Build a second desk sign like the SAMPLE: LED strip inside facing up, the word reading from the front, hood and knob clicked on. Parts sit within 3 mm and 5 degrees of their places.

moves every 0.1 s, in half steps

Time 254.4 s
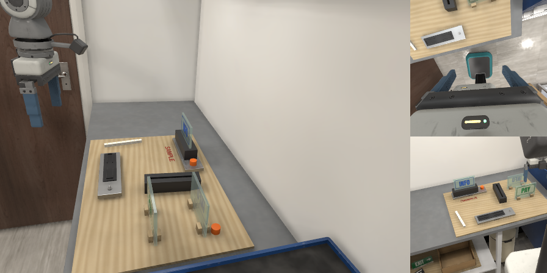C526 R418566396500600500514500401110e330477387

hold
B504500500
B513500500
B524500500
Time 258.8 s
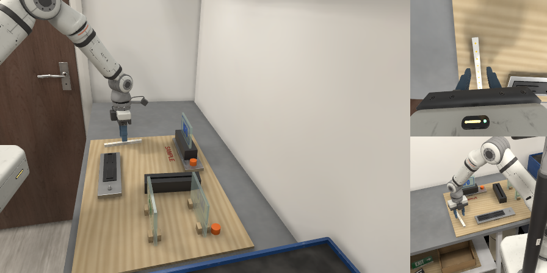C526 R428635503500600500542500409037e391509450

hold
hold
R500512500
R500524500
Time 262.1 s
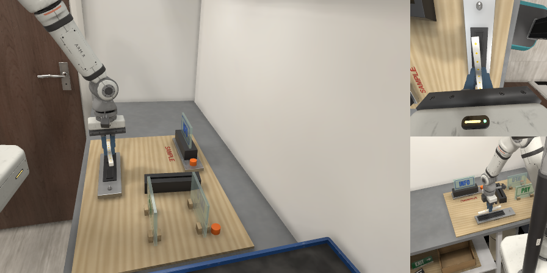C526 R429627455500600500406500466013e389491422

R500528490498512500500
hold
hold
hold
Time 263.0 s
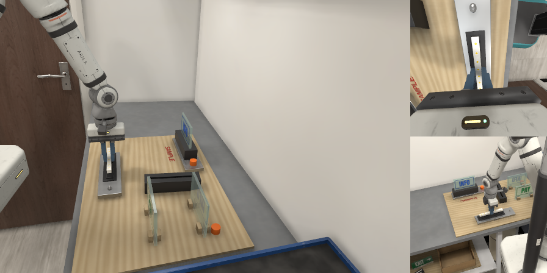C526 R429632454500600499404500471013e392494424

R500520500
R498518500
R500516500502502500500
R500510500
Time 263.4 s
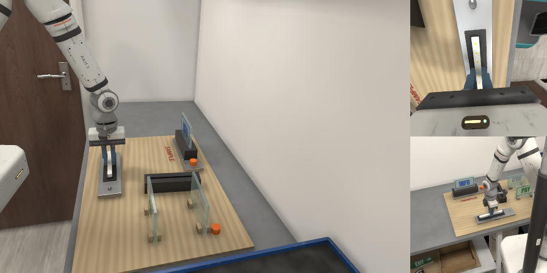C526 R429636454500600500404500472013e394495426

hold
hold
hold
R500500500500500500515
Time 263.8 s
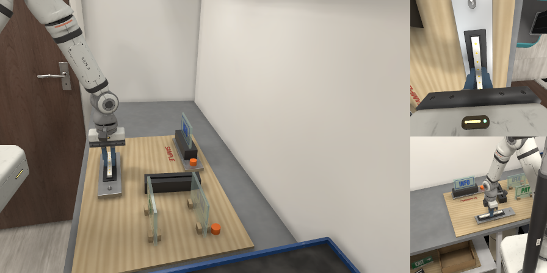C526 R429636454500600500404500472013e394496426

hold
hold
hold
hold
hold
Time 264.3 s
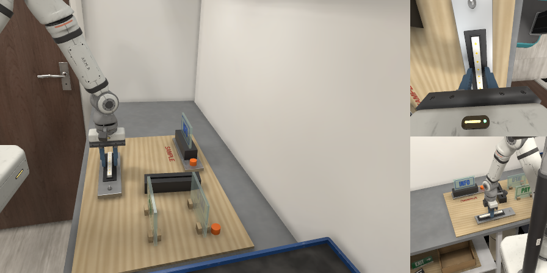C526 R429636454500600500404500472028e394496426

R502476500500498500500
R509454498500494500540
R533452489500474500540
R562466479500452500540
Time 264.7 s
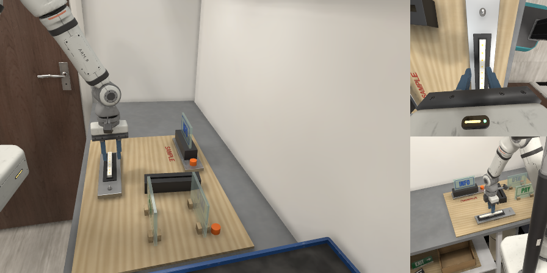C526 R434629453500600500408500460040e392493422

R581482474500440500537
R586490471500436500500
R586492471500432500500
R588492472500432500500
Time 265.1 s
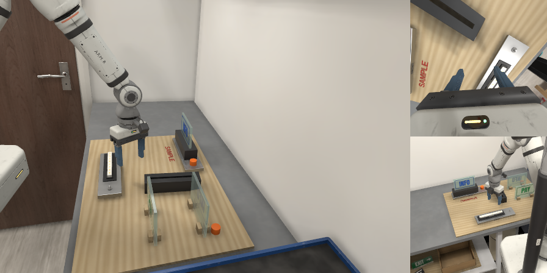C526 R452626447500600501436501423072e399495418

R588494472500432500500
R588494472498432500500
R588494472498432500500
R588492472500434500500
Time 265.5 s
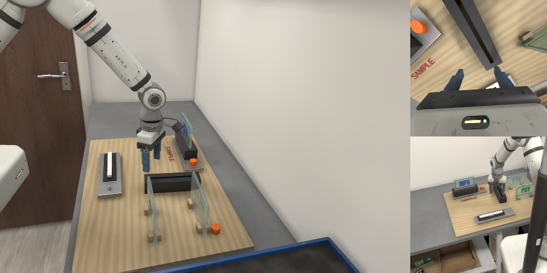C526 R470625441500600500480500402072e408500415

R586494471500434500500
R579498474500438500500
R557516482500456498500
R533530489500474498500
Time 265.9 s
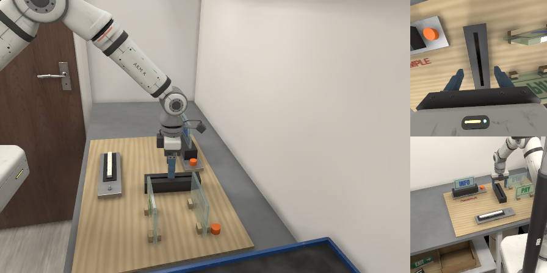C526 R484626436500600500517501402072e416507413

R513524497
hold
hold
R498500500500500500500
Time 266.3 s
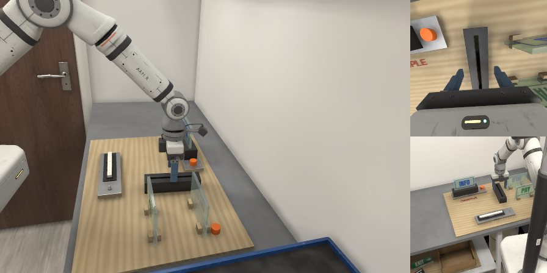C526 R485628436500600500520500402072e419509413

R500500500
R500502500
R500508500
R500518500
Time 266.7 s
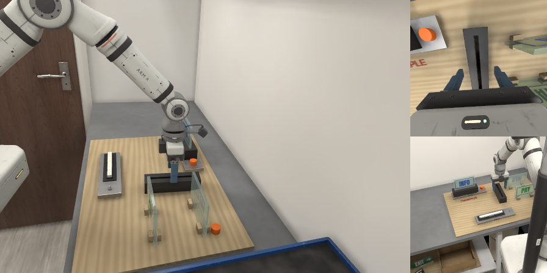C526 R485630436500600500520500402072e419510413

R500524500
R500526500
R500524500
R502522500
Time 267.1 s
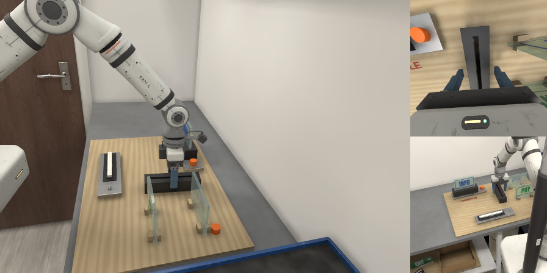C526 R486635436500600500520500402072e421512414

R500514500500502500500
hold
hold
R500498500500500500460
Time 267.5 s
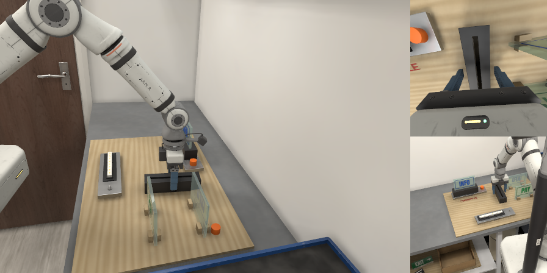C526 R486636436500600500519500402072e422513415

R500500500500500500460
R500500500500500500460
R500500500500500500460
R500500500500500500460
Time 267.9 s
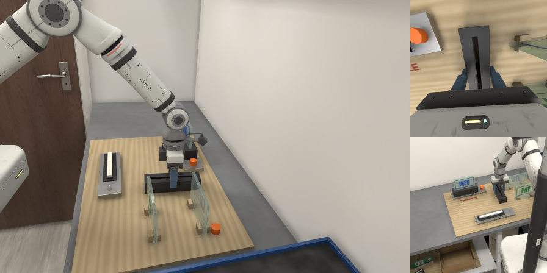C526 R486636436500600500519500402050e422513415

R500500500500500500460
R500500500500500500490
R500500500500500500490
R500500500500500500490
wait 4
R498474500
R489450502500506500500
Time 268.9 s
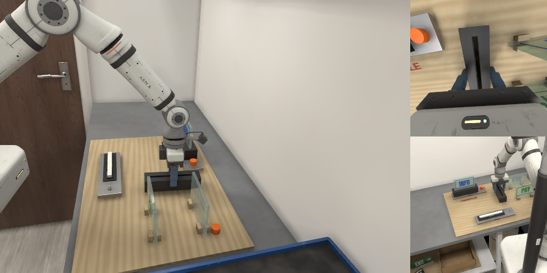C526 R486633436500600500519500402049e421513414

R465438511500526498500
R440446520500544500500
R423462526498558500500
R415476527500564500500
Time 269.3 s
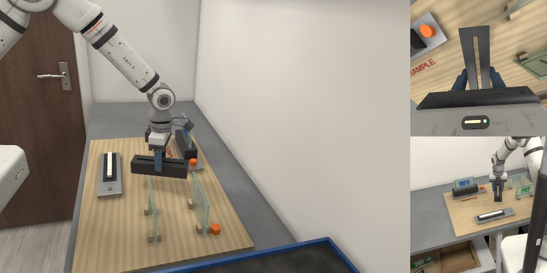C526 R473624441501600500486500401049e411503414

R410482528500568500500
R408482527500568500500
R410482528500568502500
R410482528502568502500
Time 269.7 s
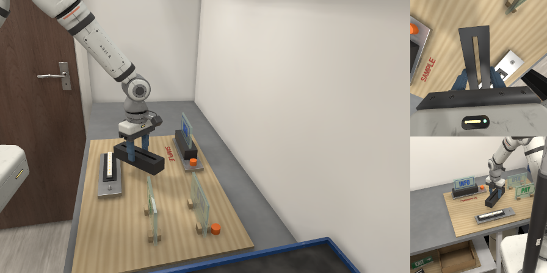C526 R454620446500600500441500420049e399495416

R410482528502568500500
R410482528500568500500
R412484528500566500500
R419490526500562500500
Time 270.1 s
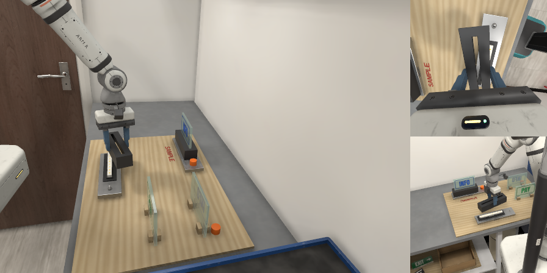C526 R435617452501600500410501456049e387489416

R443512516500544500500
R467530509500524502500
R489528504502510502500
hold
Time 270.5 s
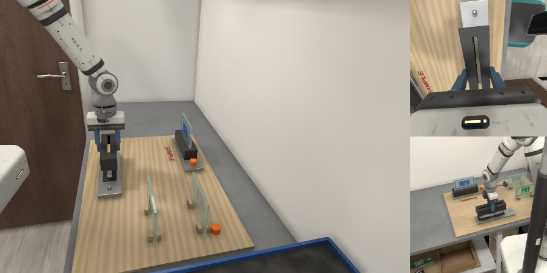C526 R429621454500600500404500472049e385489419

hold
hold
hold
hold
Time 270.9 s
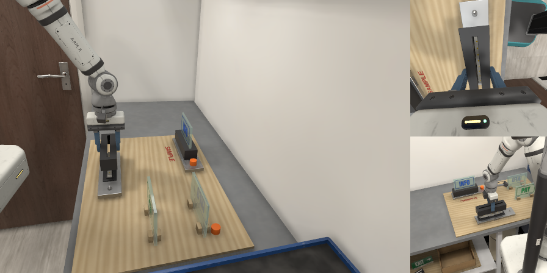C526 R429621454500600500404500472049e385489419

R498518500
R500538500
R500544500
R500536500
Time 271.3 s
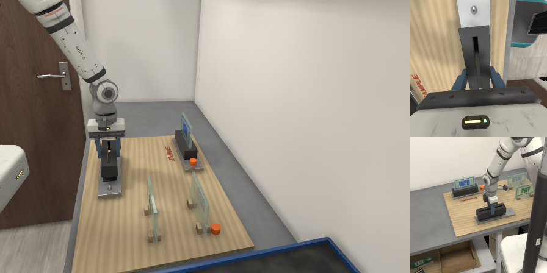C526 R429628454500600500404500472049e389491422

R498528500
R500522500
R502512502
R500504500
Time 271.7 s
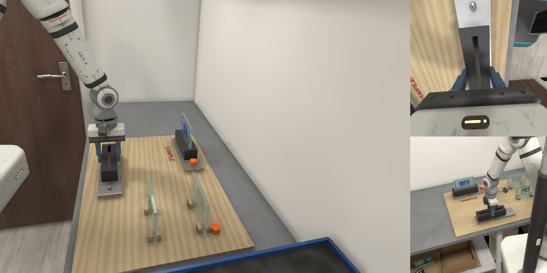C526 R429632454500600501404500472049e392493424

R500502500498500500500
hold
hold
R500510500
R500518500
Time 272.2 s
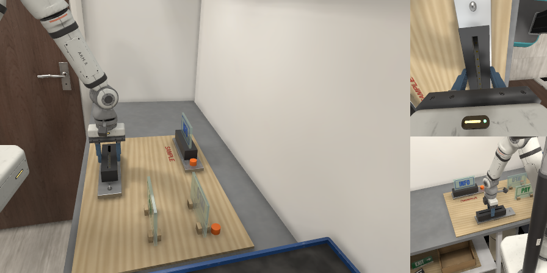C526 R429632454500600501404500472049e392494424

R500522500
R500526500
hold
hold
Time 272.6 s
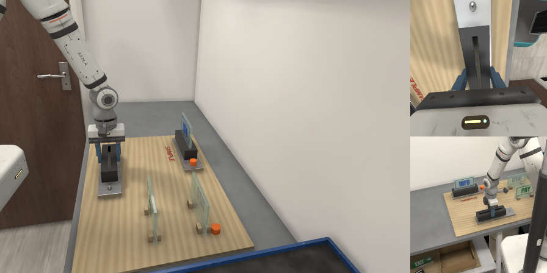C526 R429632454500600501404500472049e393494424

R500518500
R500508500
R500500500
R500494500
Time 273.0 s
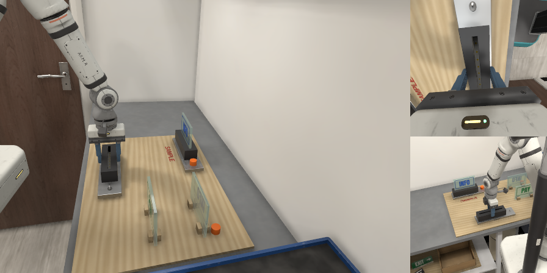C526 R429632454500600501404500472049e392494424

hold
R500492500
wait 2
R500494500498500500515
hold
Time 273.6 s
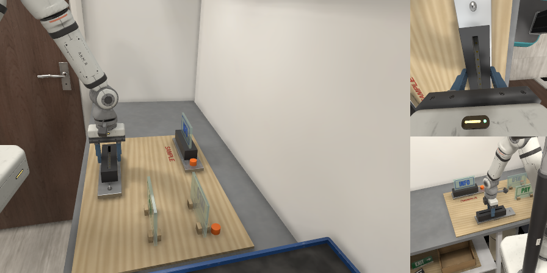C526 R429632454500600501404500472056e392494424

hold
hold
hold
hold
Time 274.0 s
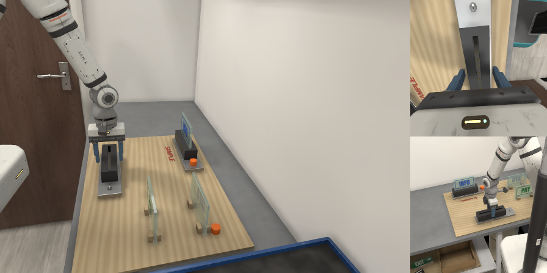C526 R429632454500600500404500472064e392493424

R500474500
R505448497500498500482
R527436481502490500500
R553442462504478501500
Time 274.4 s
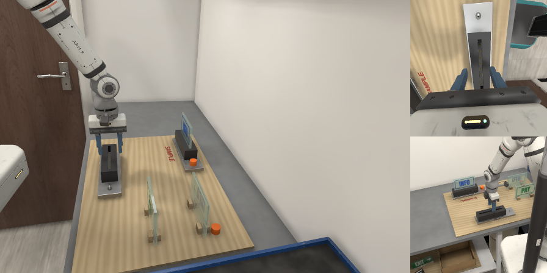C526 R433621452500600501406500467047e387490419

R576456449503470503500
R586468441503464503500
R589474439505462503500
R591476438505462503500
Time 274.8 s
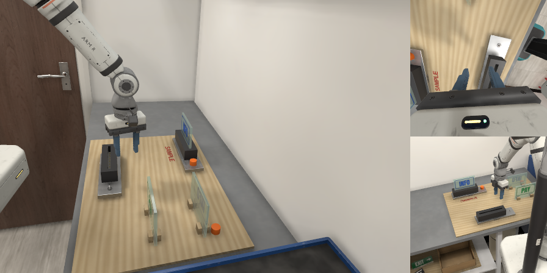C526 R451614440497600505417500444046e392489411

R591476438503464503500
R589474437503464503500
R589474439503462505500
R589474437503462505500
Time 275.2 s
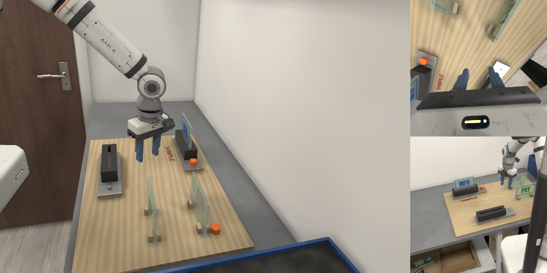C526 R469609427493600506435500424046e401493405

R589476437503462505500
R589476437503464503500
R589474437503464505500
R589474437501462504500
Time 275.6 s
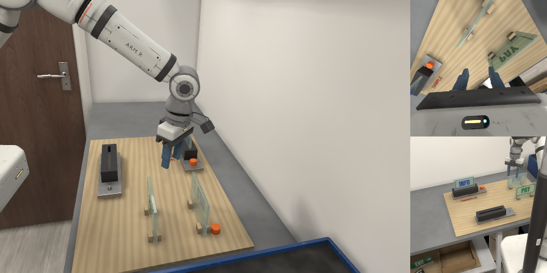C526 R488603414487599506457500410046e413500399

R589476437501462504500
R589476437501464504500
R590478435501464506500
R589488437501464506500
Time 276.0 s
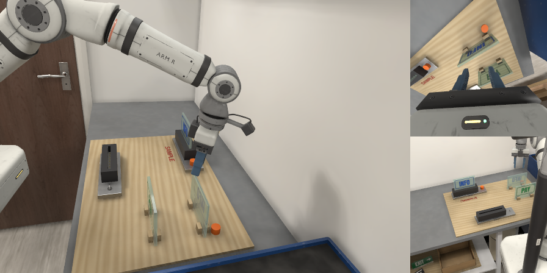C526 R507599400482598503483500401046e426513394

R582520442501466504500
R570552450501470504500
R546584465500480502500
R524604485498490500500
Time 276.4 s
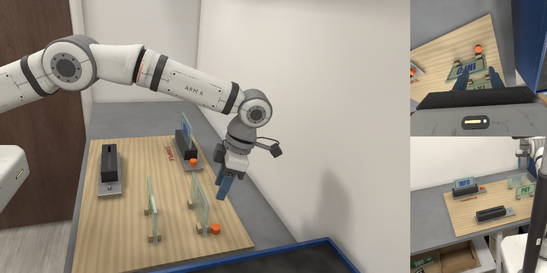C526 R519611391479598500501501400046e439534390

R507612497
R500608500
R500592500500500500500
R500566500
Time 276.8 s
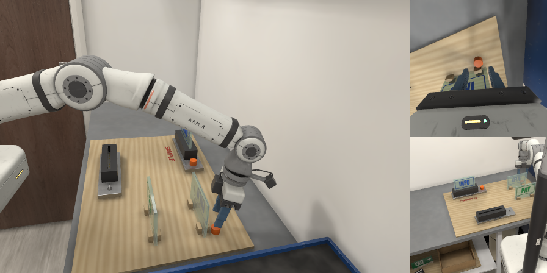C526 R520632391479598500502500400046e444544390

R500534500
R498512500
hold
hold
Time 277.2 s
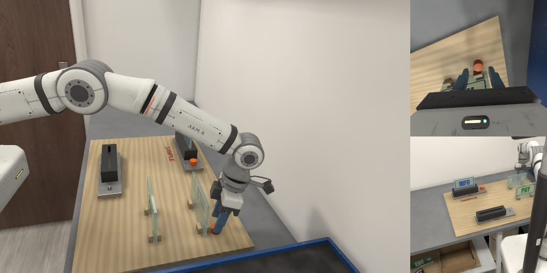C526 R520635391479598500502500400046e444546390

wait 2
R502510500
R502522500
R502532500
R500528500
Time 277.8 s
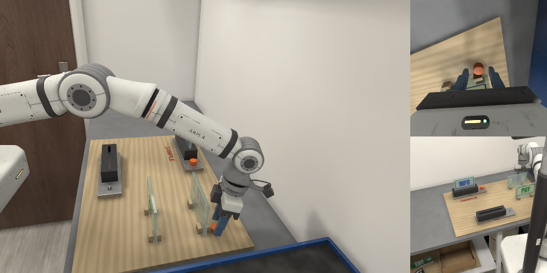C526 R520639391479598500502500400046e445549390

R500518500
hold
hold
R500498500500500498460
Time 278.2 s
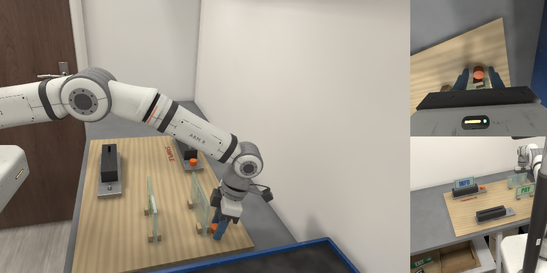C526 R520641391479598500502500400046e445550390

R500498500500500500460
R498498500500500500460
R500500500500500500460
R500500500500500500464
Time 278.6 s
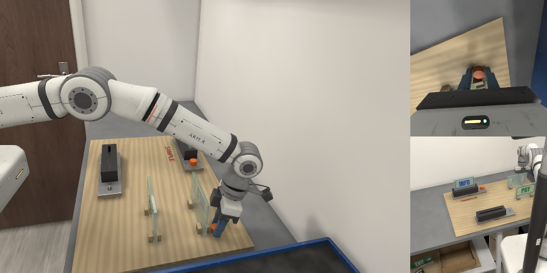C526 R520641391479598500502500400027e445550390

hold
hold
hold
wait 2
R500476500
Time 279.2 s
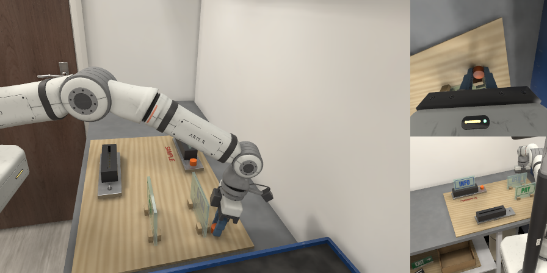C526 R520641391479598500502500400025e445550390

R500448500
R500416500
R498400500
R496390501
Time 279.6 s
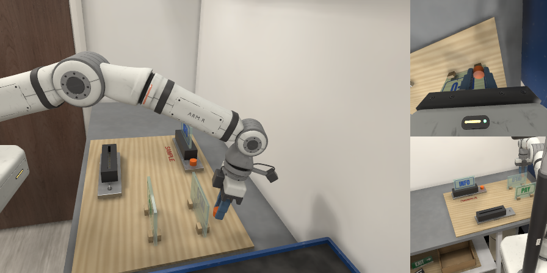C526 R520623391480598500502500400025e443542390

R491392504500504500500
R471400512500514500500
R449414520500524500500
R424442531500532500500
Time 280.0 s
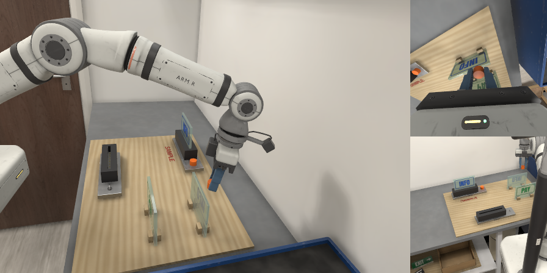C526 R513604394480598502490500400025e436527391

R408474538500540502500
R401500540500544502500
R401510540500546500500
R399514540502546500500
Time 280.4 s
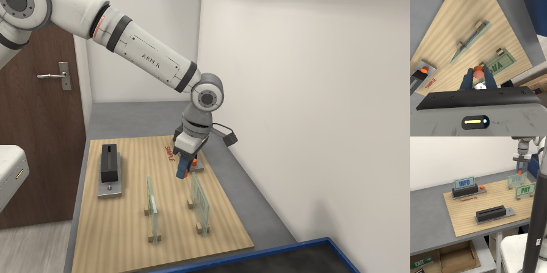C526 R492604402482598508459500409025e421508393

R399514540502544500500
R401514540500544500500
R402514538500544500500
R402514538500544502500
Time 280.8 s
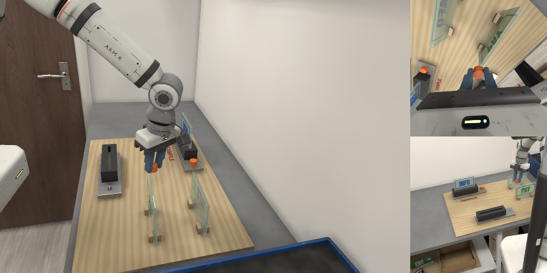C526 R472607411486598514432500426025e407496395

R402514538502546502500
R401514540502546500500
R402516538500544500500
R404526537500542500500
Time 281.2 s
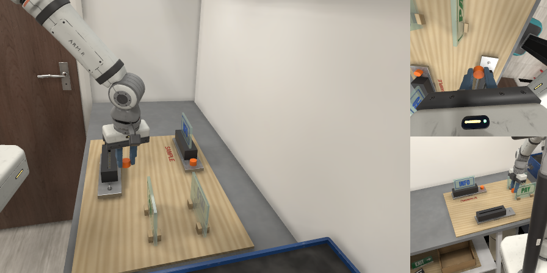C526 R451611419491598518412500452025e394488397

R413540534500540500500
R431562528500532500500
R453580519500522500500
R476578509502512502500
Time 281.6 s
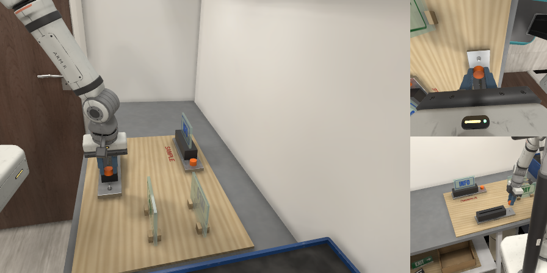C526 R439625424494598519404500471025e392488400

R491560502
R496532499500500500500
R498512500
hold
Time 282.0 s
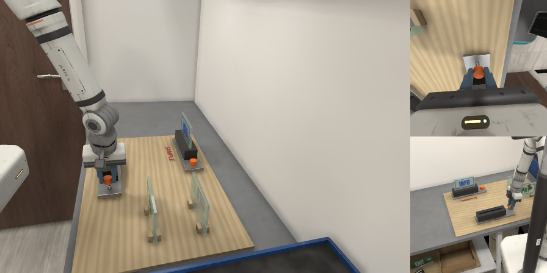C526 R438631424494598520404500472025e399491402

hold
hold
hold
R502498500
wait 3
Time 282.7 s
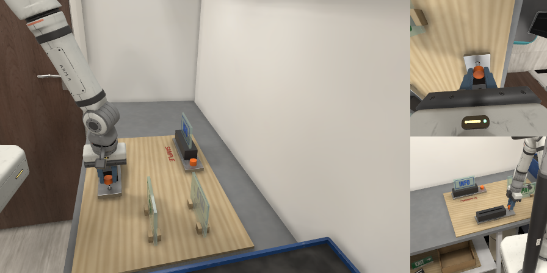C526 R438631424494598520404500472025e399491402

R502506498
R506514499
R504518499
R500520498
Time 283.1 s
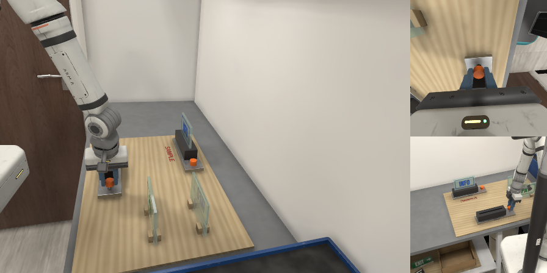C526 R439633424494598520404500472025e401493402

R498518500
R500516500
R500512500
R500504500
